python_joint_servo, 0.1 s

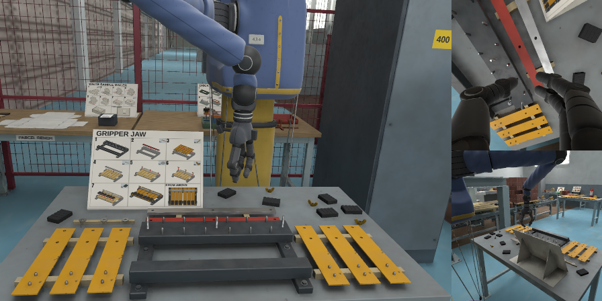R joints 101 38 -125 115 -61 -4 17, 657 -210 198, 0 0 -100, -84 55 0, 32, tips 0 -29 175, 15 26 177, -15 26 177. Torso joints 918. Base. Camera 1698 -451 607, -94 17 -30, 17 98 5
arm.servo_j([1.763, 0.660, -2.185, 2.004, -1.061, -0.063, 0.289])
arm.gripper.move(0.032)
arm.move_thumb(0.000, -0.029, 0.175)
arm.move_index(0.015, 0.026, 0.177)
arm.move_middle(-0.015, 0.026, 0.177)
torso.move(0.918)
base.move(0.000, 0.000, 0.000)

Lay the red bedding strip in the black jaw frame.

arm.servo_j([1.714, 0.699, -2.168, 1.994, -1.060, -0.104, 0.148])
arm.gripper.move(0.040)
arm.move_thumb(0.000, -0.032, 0.177)
arm.move_index(0.015, 0.031, 0.178)
arm.move_middle(-0.015, 0.031, 0.178)
torso.move(0.920)
